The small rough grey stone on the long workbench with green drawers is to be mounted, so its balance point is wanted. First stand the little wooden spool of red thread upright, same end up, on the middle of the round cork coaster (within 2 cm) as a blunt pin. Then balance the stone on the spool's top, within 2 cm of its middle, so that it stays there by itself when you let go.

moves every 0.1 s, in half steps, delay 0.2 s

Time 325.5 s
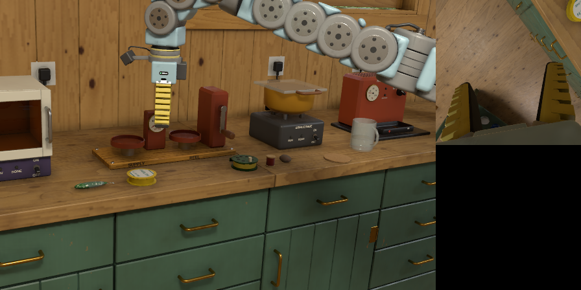C516 R475579555500600500494500600092e529515540

hold
R502500507
R509504521500502503500
R517508541500504503500
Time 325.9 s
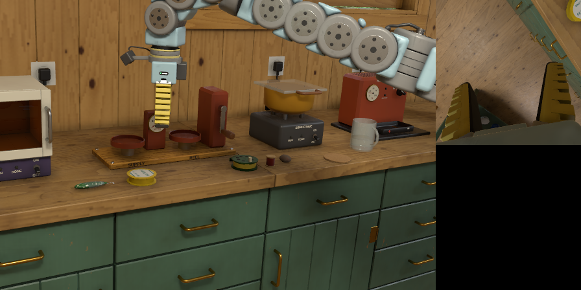C516 R475579555500600500494500600092e530515540

R525514562502506504500e517516517
R533516581503508505500e525510520
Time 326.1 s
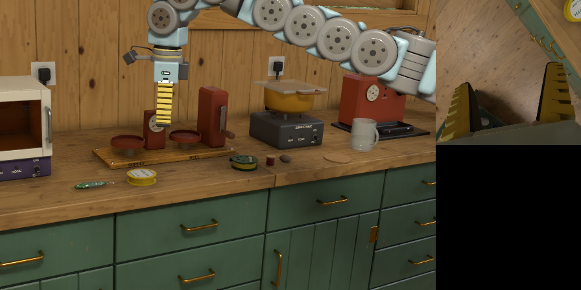C516 R477580559498600500496500600092e531518540

R538520584502510507500
R540520594503512508500
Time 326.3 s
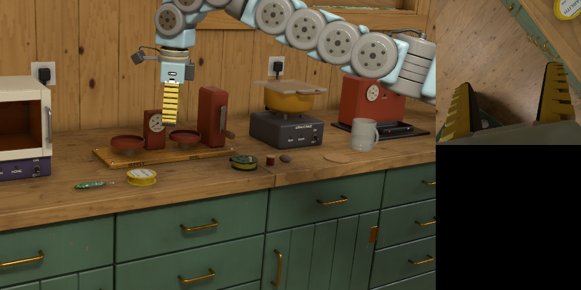C516 R480581568496600500499500600092e533519543

R543520593503512508497
R546520590503512508500
